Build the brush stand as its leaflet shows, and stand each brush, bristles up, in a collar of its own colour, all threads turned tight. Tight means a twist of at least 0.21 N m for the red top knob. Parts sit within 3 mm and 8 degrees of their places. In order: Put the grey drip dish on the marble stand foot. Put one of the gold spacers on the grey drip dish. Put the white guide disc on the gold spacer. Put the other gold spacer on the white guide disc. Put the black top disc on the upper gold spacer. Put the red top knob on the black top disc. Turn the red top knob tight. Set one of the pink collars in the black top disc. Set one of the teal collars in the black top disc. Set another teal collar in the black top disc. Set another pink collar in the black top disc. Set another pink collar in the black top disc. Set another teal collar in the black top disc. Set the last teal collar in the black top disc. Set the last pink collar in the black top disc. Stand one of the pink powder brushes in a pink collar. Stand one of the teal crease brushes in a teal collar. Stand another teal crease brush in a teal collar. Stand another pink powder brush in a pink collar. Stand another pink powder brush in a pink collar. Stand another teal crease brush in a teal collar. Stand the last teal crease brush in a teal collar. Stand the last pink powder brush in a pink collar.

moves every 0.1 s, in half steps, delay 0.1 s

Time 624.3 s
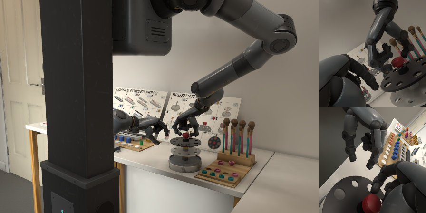C509 R528576527502600501414502551021t517521607i526572609m506544575r487540566e584478450 L502579527551581529440558445021t517479623i526428624m506456575r487460567e394506529

R498496502498418502500
R494496501497410503500
R491498502498402502500
R493498503498398502500e445512576
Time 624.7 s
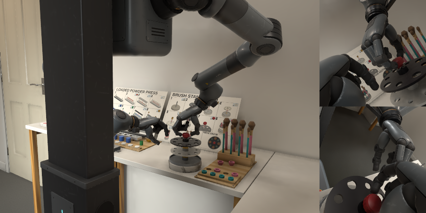C509 R528575527501600501400501491021t517521607i526572609m506544575r487540566e579479461 L503579527551581529440558445021t517479623i526428624m506456575r487460567e394507529

R494498501498396500500
R496498499498396500500e435502572
R497500497498398500500
R498500498500398498500e444492553
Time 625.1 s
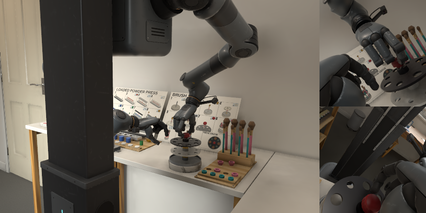C509 R527575527500600500436500423021t517521607i526572609m506544575r487540566e567481477 L502579527551581529440558445021t517479623i526428624m506456575r487460567e394507529

R498500498500400498500
R499498496498398498500t500504500i500495500
R501500496500398498500t500505500e469480530
R500500498500414498500i500495500
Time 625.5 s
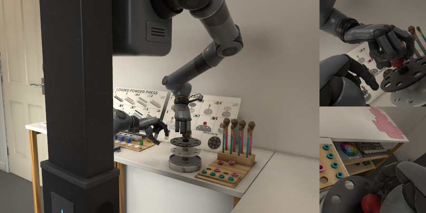C509 R527575527501600500507500400018t517522607i526570609m506544575r487540566e557480486 L502579527551581529440558445021t517479623i526428624m506456575r487460567e394507529

R500498498500454498500
Rt500497500i500499499
Rt500499499i500496498m500500499
Rt500502499i499494497m500500497r500500497
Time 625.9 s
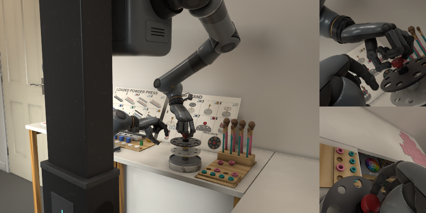C509 R527575526501600500536500407016t517524608i526568609m506544575r487540566e555477489 L502579527551581529440558445021t517479623i526428624m506456575r487460567e394507529

R500500502500518500500t500504499
R497500503500560500500t500503500m500500497r500500497
R497500505500594500500m500500497r500500497
R499500506498606500500t501503499i500495498m500500497r500500497e529514471
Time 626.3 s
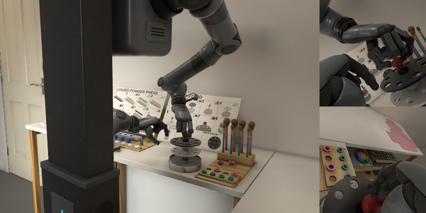C509 R527575526502600500517500401014t517525607i526566608m506544572r487540563e556478488 L502579527551581529440558445021t517479623i526428624m506456575r487460567e394507529

R501500506498610500500m500500497r500500497
R503500505500610500500t501505499i499493498m500500497r500500497e555504453
R503500505500610500500t501504499m500500497
R503500503500608502500m500500497r500501498
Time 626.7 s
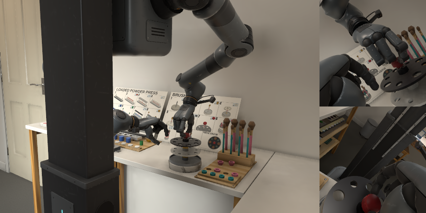C509 R527575527502600500440501420013t517526607i526567609m506544568r487541560e564481480 L503579527551581529440558445021t517479623i526428624m506456575r487460567e394507529

R505500503500610502500e563496426
R506502501500610500500m500500497r500501498
R506502501500602500500
R506502499502586500500e538478445
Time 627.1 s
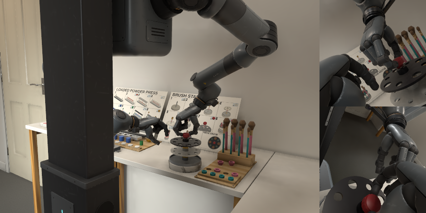C509 R528576528502600499400502500013t517526607i526566609m506544564r487542557e577480464 L503579527551581529440558445021t517479623i526428624m506456575r487460567e394507529

R506502499502572500500
R505504497500568500500e520494455
R503504497500564500500e510530435
R501502496502564500500e495566411
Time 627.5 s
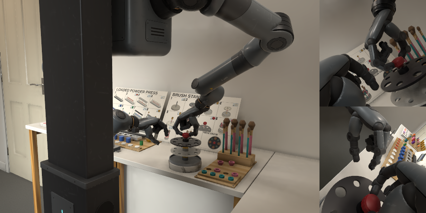C509 R528576528501600499415502553013t517526607i526566609m506544563r487542557e584476454 L502579527551581529440558445021t517479623i526428624m506456575r487460567e394507529

R501502496502562500500
R501504496500570500500
R501504496500584498500
R499502496502594498500
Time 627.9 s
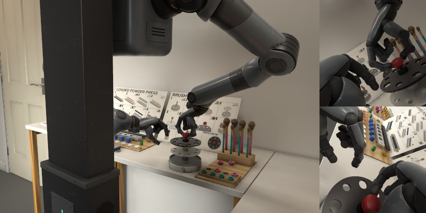C509 R528575528500600499453501588013t517526607i526566609m506544563r487542557e579492434 L503579527551581529440558445021t517479623i526428624m506456575r487460567e394507529

R499504494502604498500
R499504494500610498500
R499504494498612498500e363576481
R497502495499610496500
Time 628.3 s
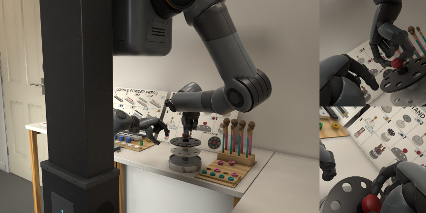C509 R528575528498600501529500596012t517526607i526566609m506544563r487542557e554515418 L503579527551581529440558445021t517479623i526428624m506456575r487460567e394507529

R497502495499610496500e374544532
R495502495498612498500e398528556
R495502497498612498500e415516574
R494502499498594498500t501502499i500496498r500501500
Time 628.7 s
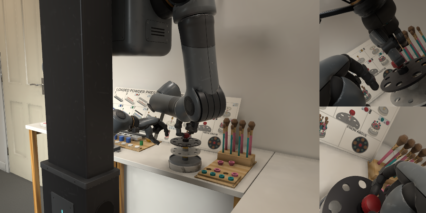C509 R528574527499600502591500542012t517526607i526566609m506544563r487542557e529524425 L502579527551581529440558445021t517479623i526428624m506456575r487460567e394507529

R494500499498558498500t500501500i500499500r500501500
R496500499498524500500t500499500i500501500r500499500
R498500500498508500500t500498500i500501500r500499500
Rt500497501i500502500
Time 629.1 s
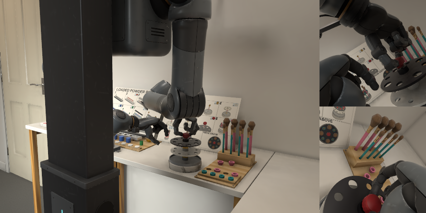C509 R527574527500600502600500507013t516526607i526567609m506544563r486542557e518525434 L502579527551581529440558445021t517479623i526428624m506456575r487460567e394507529

Rt500496501i500502500
Rt500496500i500503500
hold
R500500500500496500500i500502500m500500502r500500502
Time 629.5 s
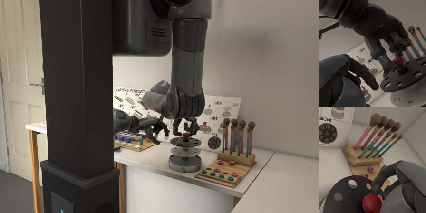C509 R527574527500600501600500506020t516521608i526571609m506544563r487541557e518525435 L502579527551581529440558445021t517479623i526428624m506456575r487460567e394507529

R502500500500464500500t501500500m500500506r500499505
R504502501500426500500m500499508r500500506e575498447
R506502499502404500500m500499507r500499506
R506500499502398502500m500500506r500500505
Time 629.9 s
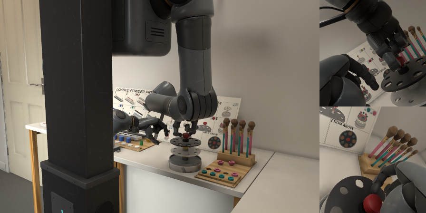C509 R527575528501600501591499542020t517521607i526572609m506543570r487541562e525525429 L502579527551581529440558445021t517479623i526428624m506456575r487460567e394507529

R504498501500398502500e612464456
R503498505500398500500r500500502
R501500506502398502500
R501500506502396502500e620428511
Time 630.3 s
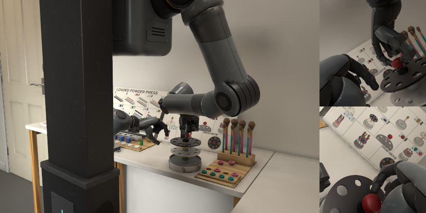C509 R528575527501600500545499589020t517521607i526572609m506544574r487541566e548518420 L503579527551581529440558445021t517479623i526428624m506456575r487460567e394507529

R501498504502396502500
R501498504500398502500
R499498504500408502500
R501498504500420502500
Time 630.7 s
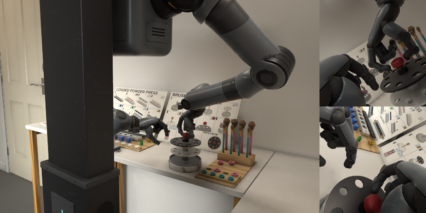C509 R527576527501600500469500595020t517521607i526572609m506544574r487540566e573501427 L503579527551581530440558445021t517479623i526428624m506456575r487460567e394507529

R499498504499428504500
R499496504500436502500
R503498505498446500500e507412602
R503500503498450500500e494456566
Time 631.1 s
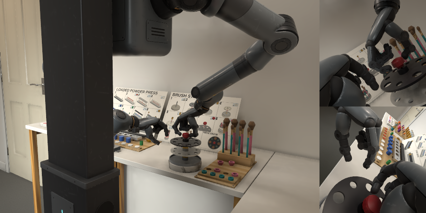C509 R528576527501600500420501561020t517521607i526572609m506544574r487540566e584478449 L502579527551581529440558445021t517479623i526428624m506456575r487460567e394507529

R500498500498446500500e485508530
R496498499498426500500
R494498499500408502500
R491496502499400504500
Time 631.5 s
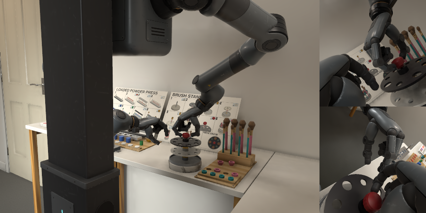C509 R528576527502600500401502516020t517521607i526572609m506544574r487540566e582476458 L503579527551581529440558445021t517479623i526428624m506456575r487460567e394506529

R491498502498396502500
R494498501498398500500e441506575
R494498499500398498500
R497498497500396498500
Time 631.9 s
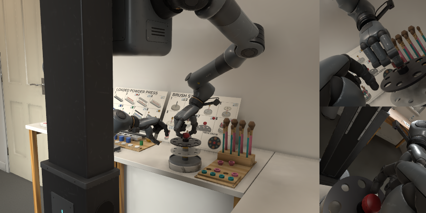C509 R527576528500600500418500443020t517521607i526572609m506544574r487540566e571481472 L503579527551581529440558445021t517479623i526428624m506456575r487460567e394507529

R499500496500398498500e443494555
R501500496500398498500
R501500496500398498500t501503500i500497499
R498500498500398498500t500505500i499494499e464484533
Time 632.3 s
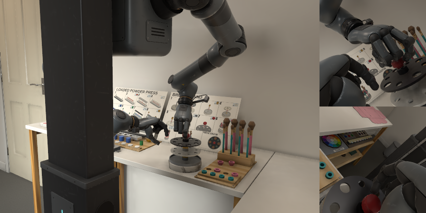C509 R527576527500600500472500404020t517521607i526572609m506544574r487540566e560480484 L503579527551581529440558445021t517479623i526428624m506456575r487460567e394507529

R500498498501406496500
R500498498500440498500t500503500i500495500
Ri500501500
R502500500500498498500t500498500i500499500
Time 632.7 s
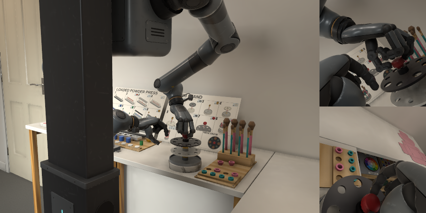C509 R527575526501600500535499406014t517525608i526567609m506544574r487540566e555477489 L502579527551581529440558445021t517479623i526428624m506456575r487460567e394507529

Rt501500499i500496498m500500499r500500499
R500500502500508500500t501501499m500500497r500500497
R499500504500546500500i500497499
R499500504500586500500t500502500i500496499m500500497r500500497e516514483
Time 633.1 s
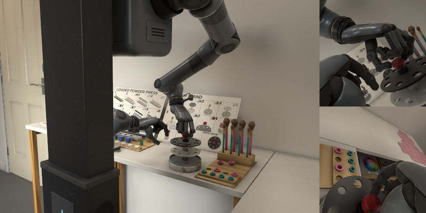C509 R527575526502600500530499405014t518525607i526567609m506544572r487540564e555477489 L502579527551581529440558445021t517479623i526428624m506456575r487460567e394507529

R499500506500606500500t500503500i500495499m500500497r500500497
R501500506500610500500t500503499i500494498m500500497
R501500504500608500500t500504499m500500497r500500497e550508456
R501500504500608500500i499493497m500500497
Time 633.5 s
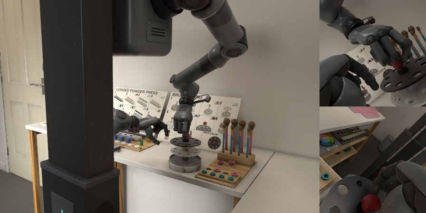C509 R527576527502600500453501412013t517526607i526566609m506544569r487540561e560481483 L503579527551581529440558445021t517479623i526428624m506456575r487460567e394507529

R503500505500608500500m500500497r500501497e562500438
R503500505500610502500m500500497
R505500503500610500500r500501498e560492423
R506500501500606500500m500501498r500501499
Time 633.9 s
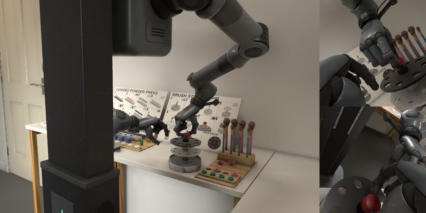C509 R527576528501600499403501475012t517526607i526566609m506544565r487541558e573481469 L503579527551581529440558445021t517479623i526428624m506456575r487460567e394507529

R506502501502590500500e541478441
R506502499502574500500
R506502499500568500500e523484462
R504502499500566500500e514516446
